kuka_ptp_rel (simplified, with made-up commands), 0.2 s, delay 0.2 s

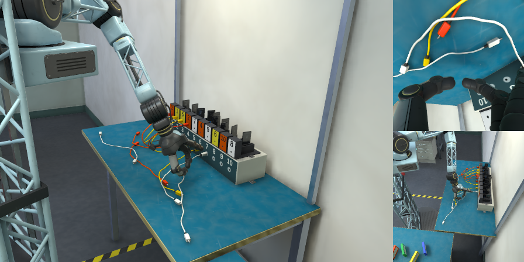R joints -34 89 -36 123 -15 -37 29, 531 -152 873, 30 -34 -89, 92 35 18, 13, tips 0 -19 157, 30 125 157, 0 17 160, -30 125 157. Torso joints 844. Camera -370 -868 1493, 74 56 -37, 61 -79 4

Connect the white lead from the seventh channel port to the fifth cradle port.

PTP_REL {A1 3.93, A2 -1.94, A3 2.37, A4 0.40, A5 -0.23, A6 3.96, A7 3.07}
GRIP(13.0)
